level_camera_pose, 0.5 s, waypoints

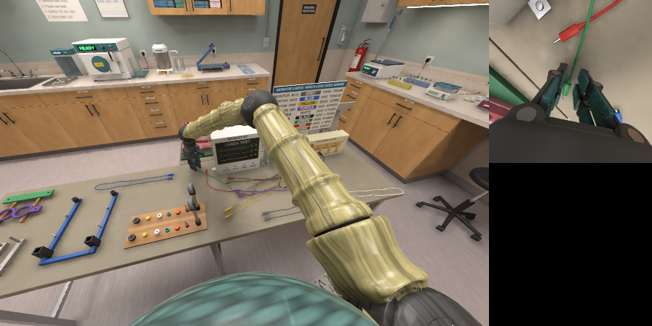R -301 681 730, -2 100 2, -57 0 -82, 21. Base. Head -16 42. Camera 1514, 0 67 74, 100 0 0
R425670433498600502443500418021 B500500500 E500500

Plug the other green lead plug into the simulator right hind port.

R425675433498600502443500418021 E501500
